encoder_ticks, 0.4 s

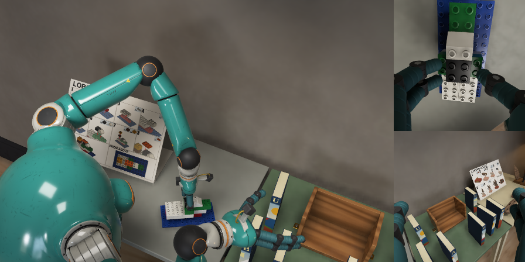R joints 27 75 44 135 -113 83 -52, 427 -381 536, 98 7 -21, 6 -100 -4, 126, tips 0 -75 146, 12 74 147, -12 74 147. L joints 122 33 -123 106 -80 47 -20, 421 66 91, 8 7 -99, -29 -95 -9, 43, tips 0 30 145, 12 -29 147, -12 -29 146. Torso joints 468. Base. Camera -76 -911 1439, 34 65 -68, 91 -41 6
2357,2896,2551,3582,766,2990,1453,126,0,-75,146,12,74,147,-12,74,147,3441,2428,646,3256,1139,2578,1818,43,0,30,145,12,-29,147,-12,-29,146,468,0,0,2048

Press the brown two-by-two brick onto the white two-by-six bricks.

2355,2894,2547,3584,763,2988,1453,126,0,-75,146,12,74,147,-12,74,147,3523,2543,619,3379,1100,2545,1897,46,0,32,146,12,-30,147,-12,-31,146,469,0,0,2048
